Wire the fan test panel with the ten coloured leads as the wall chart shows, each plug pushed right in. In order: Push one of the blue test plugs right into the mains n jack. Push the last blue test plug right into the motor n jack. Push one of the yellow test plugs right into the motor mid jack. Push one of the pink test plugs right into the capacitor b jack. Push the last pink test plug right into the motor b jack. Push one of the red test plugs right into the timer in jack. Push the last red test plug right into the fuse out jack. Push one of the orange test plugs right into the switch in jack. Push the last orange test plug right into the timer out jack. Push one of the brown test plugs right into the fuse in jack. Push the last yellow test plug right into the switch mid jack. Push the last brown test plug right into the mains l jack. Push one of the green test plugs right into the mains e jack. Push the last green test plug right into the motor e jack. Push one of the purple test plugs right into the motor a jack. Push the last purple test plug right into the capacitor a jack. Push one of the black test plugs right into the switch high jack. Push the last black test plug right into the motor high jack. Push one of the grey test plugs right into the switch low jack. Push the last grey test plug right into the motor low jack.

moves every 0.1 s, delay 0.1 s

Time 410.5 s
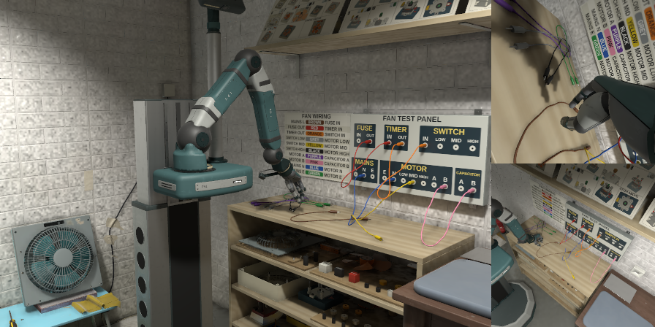C507 R557592688538591487546493588013t515527624i515567625m507544574e503460651

R523501502495491486500
R522502502494491486500
R522502503494491485500
R524503504494492485500
R526506506493492486500
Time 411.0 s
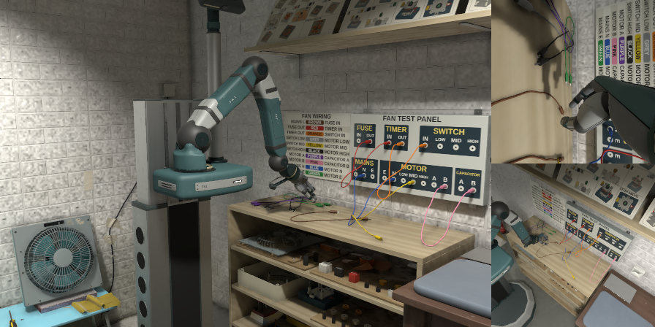C507 R570592689563576486528494596013t515527624i515567625m507544574e509466653

R527509509493493487500
R528513514495494489500
R527516517496495492500
R521515516497496494500
R513511512
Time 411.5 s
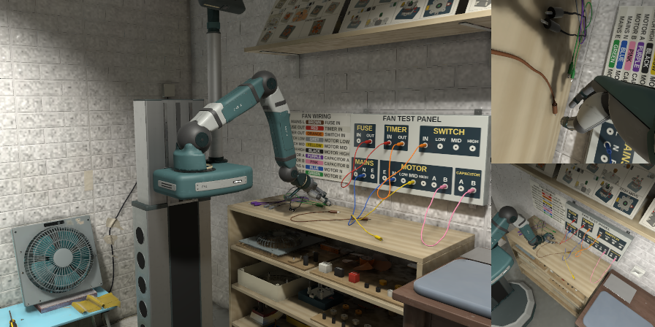C507 R586598696579560487517500599013t515527624i515567625m507544574e517479657

R506505507500499499500
hold
hold
R499500500
R500501500
R500508499
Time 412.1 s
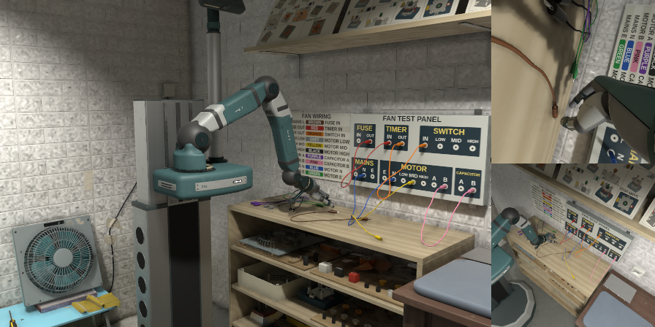C507 R588600699580559488515500599013t515527624i515567625m507544574e519483659

R500515498
R501516498
R500514499500500500500
R500507499
R499502500
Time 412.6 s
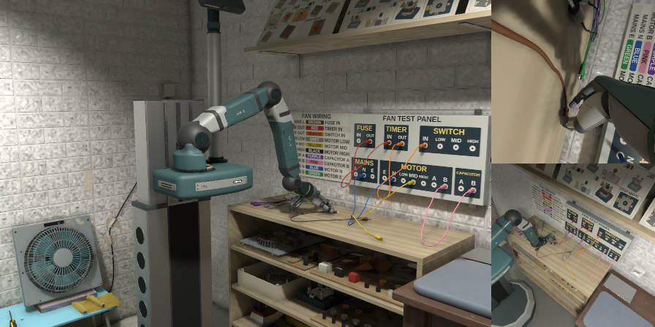C507 R589607698580559487516500599013t515527624i515567625m507544574e522489661

hold
hold
Rt501505500i501495500
hold
Ri501494500
Rt500504500i500494500
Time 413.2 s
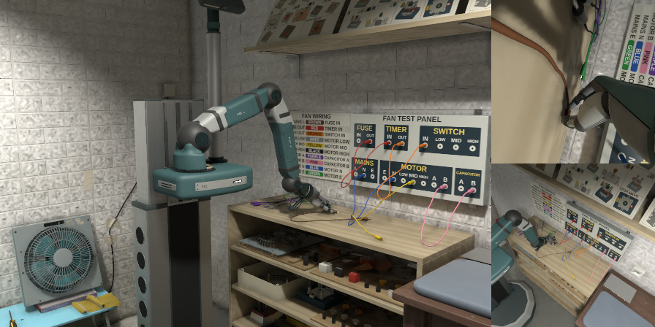C507 R588607698580559487515500599008t515531624i515564626m507544574e522489661

R500501499t500504500i500493500
Rt500504500i501493500
Rt500504500i501492499
Rt500505500i501490499
Rt501505498i502491497
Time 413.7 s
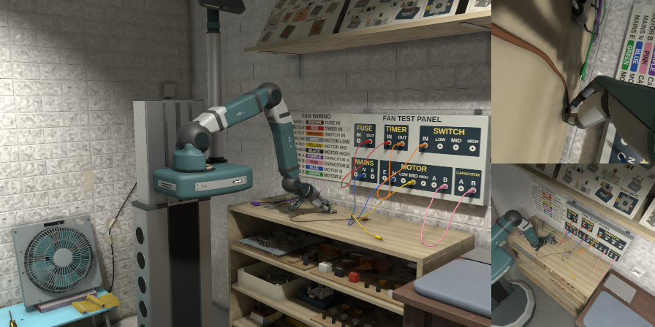C507 R588607698580559488515500599001t515535625i515559627m507544574e522489661

Rt501510496i502486495m500500497
Rt502515494i503482493
Ri503483494m500500497
Rm500500497
Rm500500497
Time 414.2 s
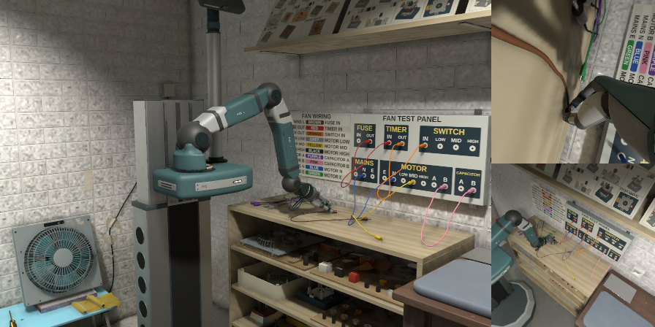C507 R588607698580559488515500599000t515536624i516557626m507544571e522489661

Ri503482493m500500497
R500500499
R499496499m500500497
R498490500
R498484501t501510497i502488496m500500497
